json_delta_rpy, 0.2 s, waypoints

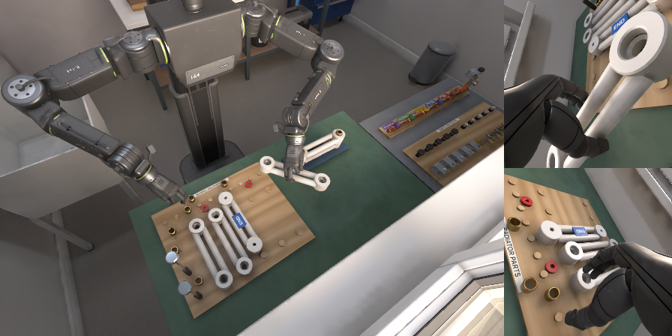R 424 -316 913, 0 0 -100, 83 55 0, 54, tips 13 6 105, 20 72 106, 5 72 106, -8 34 55, -18 33 50. L 562 76 912, 28 19 -94, -60 80 -1, 46, tips 13 -11 104, 20 -69 106, 5 -70 105, -9 -34 48, -18 -35 43. Base. Camera 854 -307 1642, -45 31 -84, 54 84 2

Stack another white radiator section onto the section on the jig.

{"right": {"position": {"x": -0.1, "y": -0.2, "z": 0.1}, "grip": 0.68, "thumb": {"thumb_x": 0.1, "thumb_y": 0.1, "thumb_z": 0.0}, "index": {"index_x": 0.0, "index_y": 0.2, "index_z": 0.0}, "middle": {"middle_x": 0.0, "middle_y": 0.2, "middle_z": 0.0}, "ring": {"ring_x": -0.1, "ring_y": 0.0, "ring_z": -0.7}, "little": {"little_x": 0.1, "little_y": 0.0, "little_z": 0.1}}, "left": {"position": {"x": -16.3, "y": 45.2, "z": 4.0}, "rotation": {"roll": 0.5, "pitch": 0.3, "yaw": 12.2}, "grip": 0.39, "thumb": {"thumb_x": 0.9, "thumb_y": -24.4, "thumb_z": -4.8}, "index": {"index_x": -1.1, "index_y": 12.6, "index_z": -1.3}, "middle": {"middle_x": 0.3, "middle_y": 11.8, "middle_z": -2.3}, "ring": {"ring_x": 0.0, "ring_y": -1.0, "ring_z": -1.0}, "little": {"little_x": 0.6, "little_y": 0.7, "little_z": 0.4}}, "base": {"forward": 0.1, "left": 0.0, "turn_left": 0.0}}
